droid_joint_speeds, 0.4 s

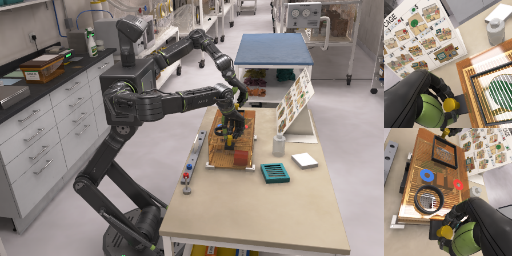R joints 109 49 -108 97 110 -60 -18, 490 -180 1002, -9 -16 -98, 46 87 -18, 21, tips 15 29 124, 22 64 125, 4 66 125, -13 60 122, -27 62 109. L joints 118 39 -118 107 81 -70 83, 500 172 1000, -18 -5 -98, -95 -25 19, 22, tips 16 -27 125, 21 -64 126, 4 -64 125, -12 -58 122, -27 -60 110. Torso joints 409. Base. Camera 608 -1460 1665, -19 88 -44, 98 18 -5

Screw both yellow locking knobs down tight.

[0.33, -0.08, -0.37, 0.38, -0.86, 0.04, 2.38, 0.94, -0.001, 0.010, -0.005, -0.003, -0.002, -0.002, 0.000, 0.000, 0.000, 0.000, 0.000, 0.000, 0.000, 0.000, 0.000, -0.22, 0.29, 0.25, -0.16, 0.50, 0.50, -2.30, 0.93, 0.000, 0.003, 0.000, 0.000, 0.000, 0.000, -0.001, -0.005, 0.002, 0.000, 0.000, 0.000, 0.000, 0.000, 0.000, 0.001, 0.000, 0.000, 0.000]
